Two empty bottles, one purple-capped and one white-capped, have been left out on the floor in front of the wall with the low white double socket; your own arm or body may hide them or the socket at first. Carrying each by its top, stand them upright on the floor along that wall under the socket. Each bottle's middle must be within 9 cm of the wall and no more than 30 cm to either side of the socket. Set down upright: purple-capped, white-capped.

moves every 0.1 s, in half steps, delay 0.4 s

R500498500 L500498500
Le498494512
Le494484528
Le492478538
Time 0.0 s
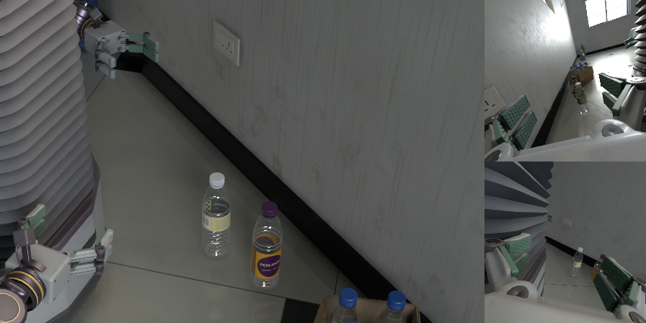C537 R437707479530507595594512469112e336653453 L443708623571506429429498429112e347638614

Le493478542
L498496501e497476540
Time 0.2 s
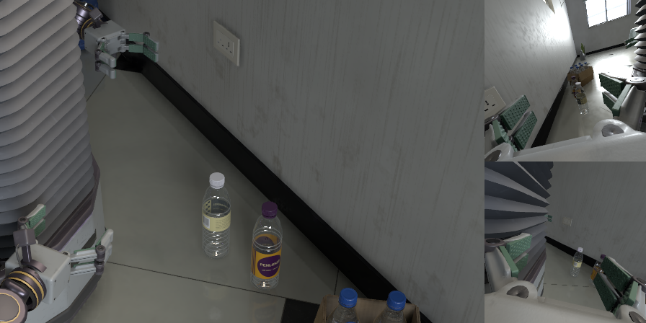C537 R437707479530507595594512469112e337653453 L443708623570506429429497429112e347637615

Le500476541
L497498499e501476540
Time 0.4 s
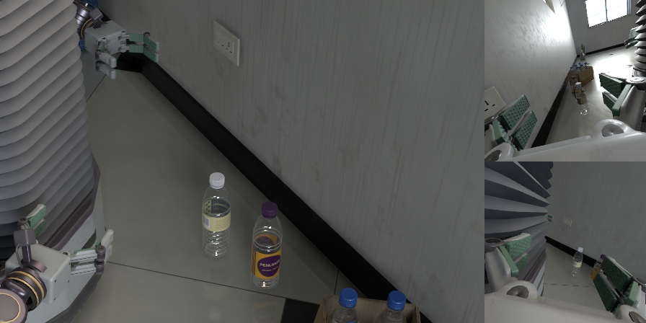C537 R437707479530507595594512469112e337653453 L444708623571506429429497429112e346635619

L502500495501500502460e503480533
L512500482504496505460e495488513
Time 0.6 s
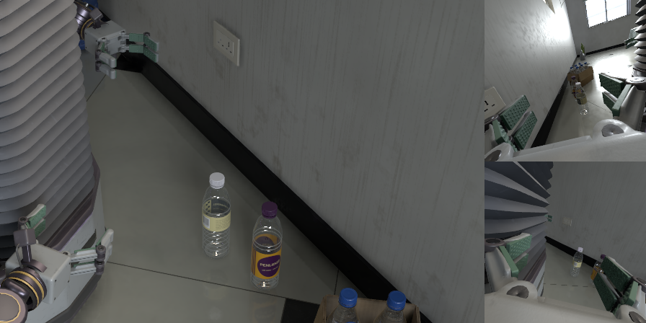C537 R437707479530507595594512469112e337653453 L444708623571506429429497429112e346632624

L528504463506494509460e489496494
L541508442508490514465e485500485
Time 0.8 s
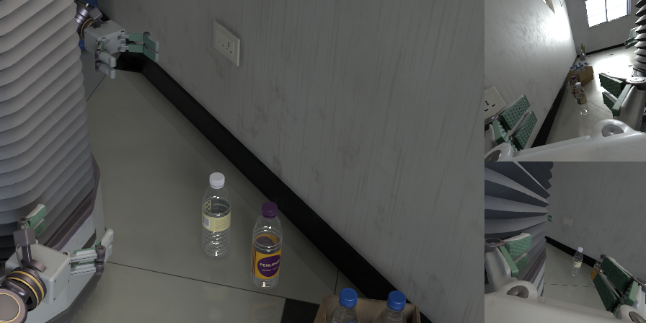C537 R437707479530507595594512469112e337653453 L443708623571506429429498429112e346630628

L555510428509486518500
L561510421512486519500
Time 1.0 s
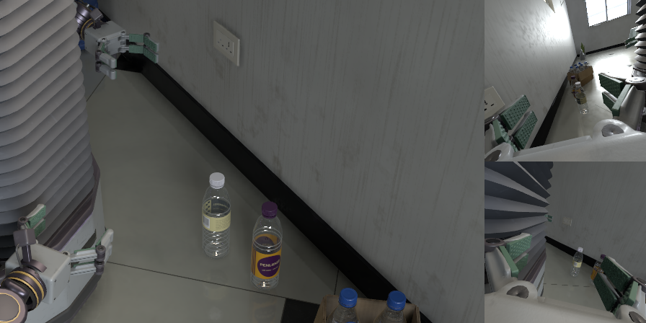C537 R437707479530507595594512469112e337653453 L445708622571508430430497428101e346628630

L562510419512486519500
L562510419513484521500
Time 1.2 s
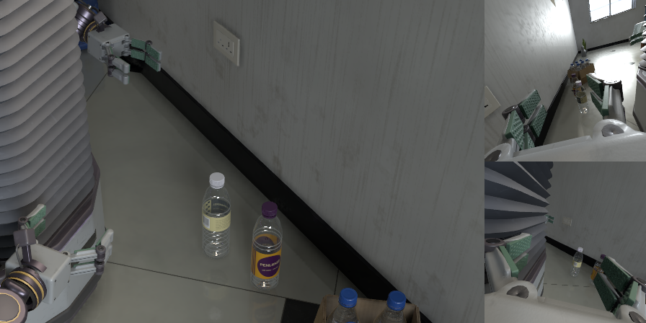C537 R437707479530507595594512469112e337653453 L448709618572512432432496427072e345628629

L562508419513484521500
L561508421512486519500
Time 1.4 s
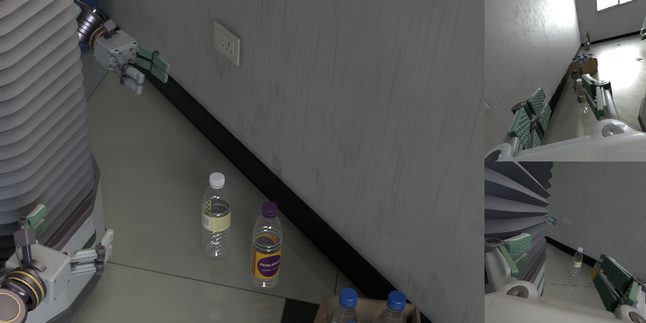C537 R437707479530507595594512469112e337653453 L456711607575522438437494422066e343629626

L556506425512488519500
L547504435509488516500
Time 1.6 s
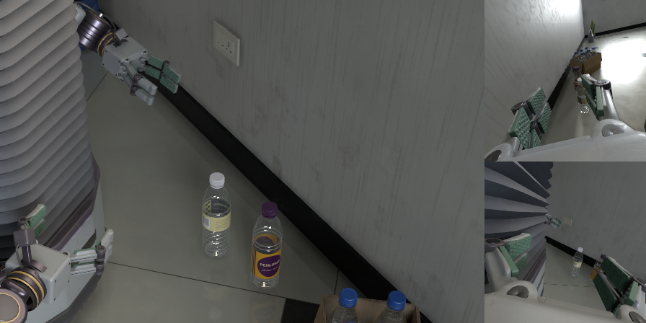C537 R437707479530507595594512469112e337653453 L461712600576528441441493420066e343629626

L539502447508490514500
L538502450507492512500
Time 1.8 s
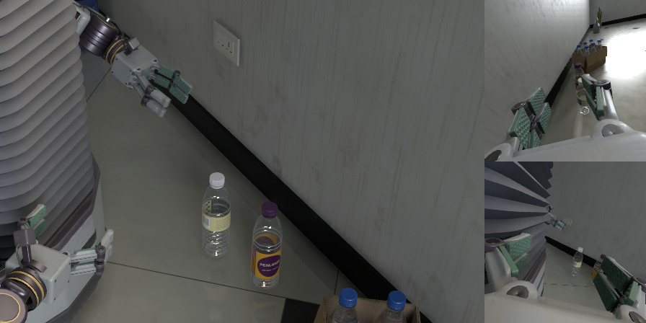C537 R437707479530507595594512469112e337653453 L470714589577538449447492415066e347631628

L543504446507490512500e610500559
L547508440511488515500e616510535
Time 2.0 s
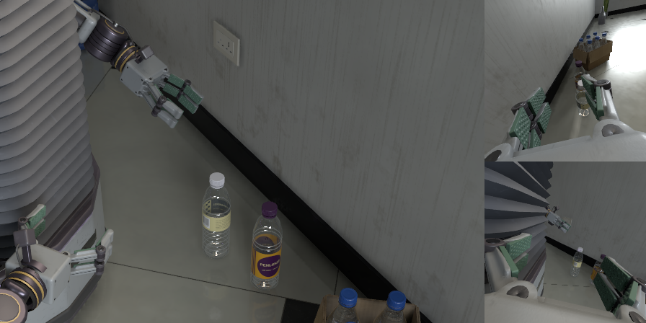C537 R437707479530507595594512469112e337653453 L476715582576545453452492413066e353631633

L548510437512488519500e606522506
L551510434512488519500e589534474
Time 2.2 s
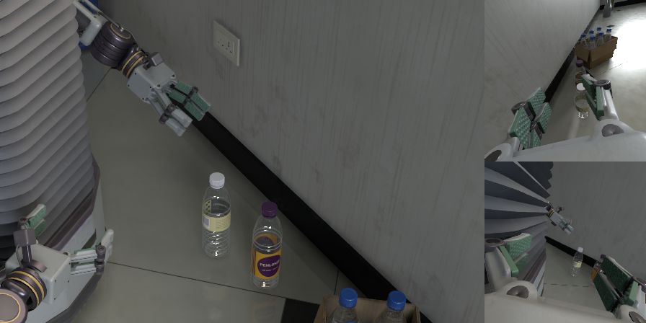C537 R437707479530507595594512469112e337653453 L479715577576549456454492412066e358631637

L553510429510488520500e568548444
L555510423511488521500e553558418
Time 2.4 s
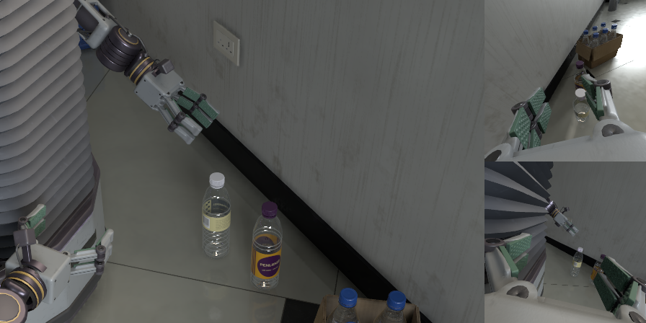C537 R437707479530507595594512469112e337653453 L484716571575553461458492409066e369631643

L557512423511488521500e558554409
L559512426510486520500
